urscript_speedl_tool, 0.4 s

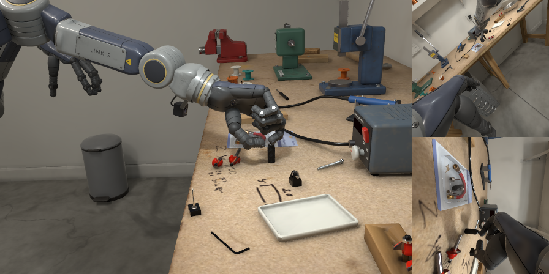R 93 260 641, 38 66 -64, 90 -12 41, 1, tips 17 35 106, 18 59 108, 6 43 74, -10 40 66, -21 39 60. L -356 222 998, 4 100 -8, -95 6 31, 96, tips 15 12 123, 21 -106 124, 4 -106 125, -13 -107 122, -28 -104 102. Camera 298, -2 35 94, 100 7 0

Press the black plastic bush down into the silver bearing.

speedl(in_tool([0.005, 0.000, -0.004, 0.00, 0.00, 0.00]), a=5) # right
rq_move(252) # right
set_thumb([0.000, 0.000, 0.000]) # right
set_index([0.000, 0.000, 0.000]) # right
set_middle([0.000, 0.000, 0.000]) # right
set_ring([0.000, 0.000, 0.000]) # right
set_little([0.000, 0.000, 0.000]) # right
speedl(in_tool([0.000, 0.000, 0.000, 0.00, 0.00, 0.00]), a=5) # left
rq_move(0) # left
set_thumb([0.000, 0.000, 0.000]) # left
set_index([0.000, 0.000, 0.000]) # left
set_middle([0.000, 0.000, 0.000]) # left
set_ring([0.000, 0.000, 0.000]) # left
set_little([0.000, 0.000, 0.000]) # left
